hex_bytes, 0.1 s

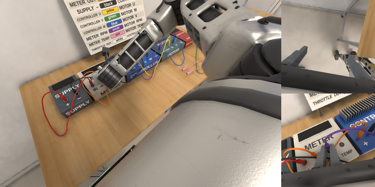R -161 392 396, -32 64 70, 91 0 42, 11. L -487 263 -177, -11 98 17, 83 0 56, 110. Base. Head -43 54. Camera 479, 0 81 58, 100 0 0

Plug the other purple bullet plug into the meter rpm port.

7E9800812800800800FFF800800800800800800000800800800800800
